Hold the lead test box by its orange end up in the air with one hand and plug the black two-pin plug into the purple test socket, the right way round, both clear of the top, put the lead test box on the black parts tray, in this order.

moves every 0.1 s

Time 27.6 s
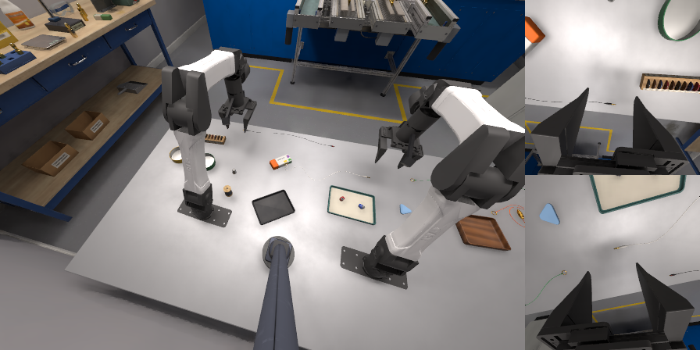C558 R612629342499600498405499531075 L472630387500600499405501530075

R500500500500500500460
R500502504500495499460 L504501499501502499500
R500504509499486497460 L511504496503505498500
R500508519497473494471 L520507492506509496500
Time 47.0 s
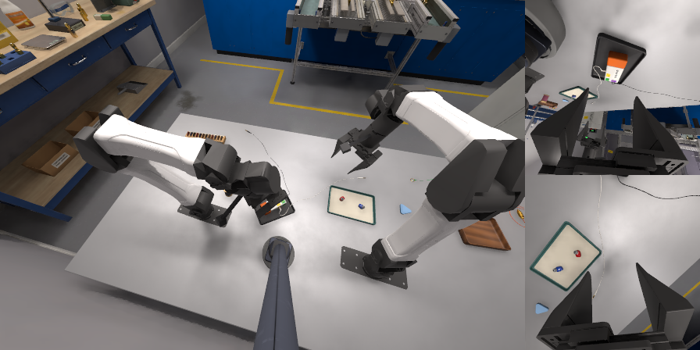C558 R568625338477597496438488577075 L499631309547584528450499587075

hold
hold
hold
hold
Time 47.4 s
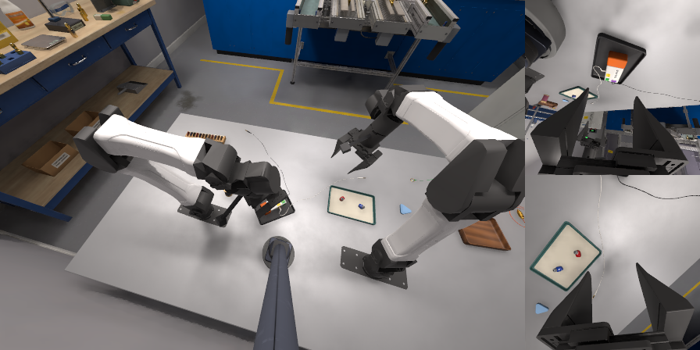C558 R568625338477597496438488577075 L499631309547584528450499587075

hold
hold
hold
hold
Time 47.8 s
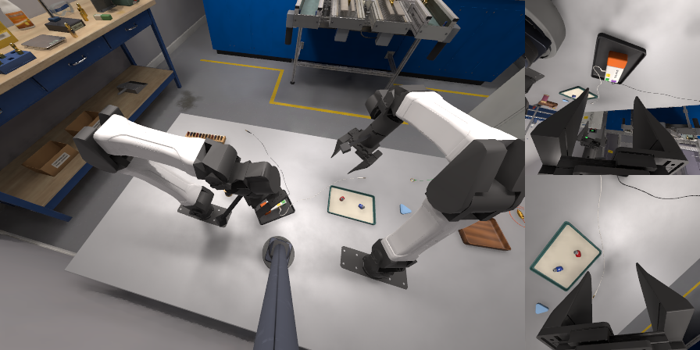C558 R568625338477597496438488577075 L499631309547584528450499587075

done
